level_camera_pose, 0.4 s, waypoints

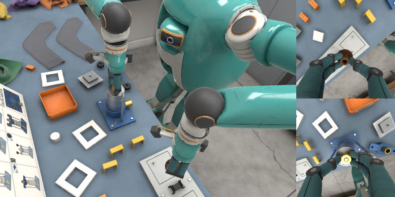R -46 488 470, 0 100 1, -21 -1 98, 20, tips 0 -19 145, 12 18 146, -12 18 146. L 135 507 230, 0 100 0, 30 0 95, 12, tips 0 15 145, 12 -14 146, -12 -14 146. Base. Camera 629, 9 75 66, 99 -12 0
R488622368500600501479499598020t500500500i500500500m500500500 L534627308500600500530500595012t500500500i500500500m500500500 B500500500

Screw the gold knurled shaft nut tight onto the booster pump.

R489622368500600500468500595001t500522490i500484494m500483494 L534627308500600500532500595000t500484493i500513495m500512495
